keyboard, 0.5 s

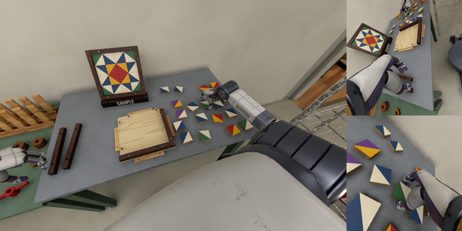R 201 615 562, 0 100 0, -34 0 94, 53, tips 15 13 124, 24 81 126, 6 81 125, -10 40 66, -21 39 60. L -466 472 126, -1 100 0, -65 -1 -76, 38, tips 15 -20 125, 24 -74 125, 6 -73 125, -10 -40 66, -21 -39 59. Base. Head -35 52. Camera 1433, 0 79 61, 100 0 0

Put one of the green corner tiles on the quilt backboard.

R> a1 r16 s1 q1 x18 thumb 0 11 -1 index -1 -4 -1 middle 0 -4 -1 ring 1 0 -3 little 1 1 -3
